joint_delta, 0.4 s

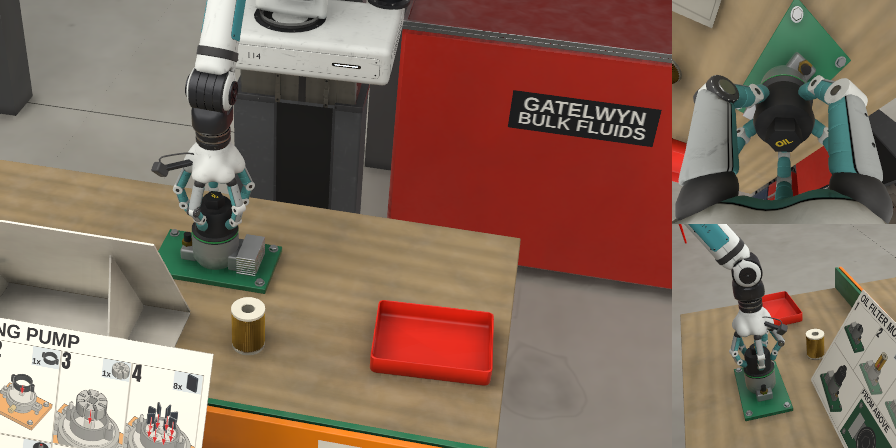R joints 6 28 119 0 33 -167, 511 -46 117, -1 0 -100, -95 32 0, 63, tips 0 -41 145, 39 -13 147, 23 32 146, -22 31 146, -37 -12 146. Torso joints 809. Base. Camera 2081 372 1304, -80 -10 -60, -16 99 4

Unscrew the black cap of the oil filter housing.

R501495504502496518503t500498499i502499500m501501499r499501500l498499500 B500500500
